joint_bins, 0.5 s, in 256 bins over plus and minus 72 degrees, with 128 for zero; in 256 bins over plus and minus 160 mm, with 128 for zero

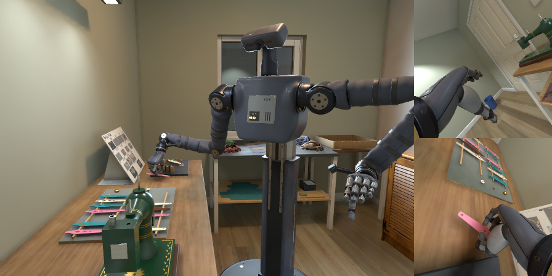R joints -28 19 73 94 68 -91 -73, 157 -594 25, -1 0 -100, 97 23 -1, 9, tips 18 30 107, 18 63 108, 7 45 64, -10 42 58, -22 41 52. L joints -13 98 -66 132 -77 -77 145, 337 379 153, 72 0 -70, -70 0 -72, 96, tips 15 12 123, 21 -106 124, 4 -106 125, -13 -107 122, -28 -104 102. Torso joints 710. Base. Camera 1126 480 459, -79 -60 -16, -60 80 -1

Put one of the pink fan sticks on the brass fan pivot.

127 129 129 130 129 126 130 0 128 128 128 128 128 128 128 128 128 128 128 128 128 128 128 128 128 128 128 128 128 128 255 128 128 128 128 128 128 128 128 128 128 128 128 128 128 128 128 128 128 128
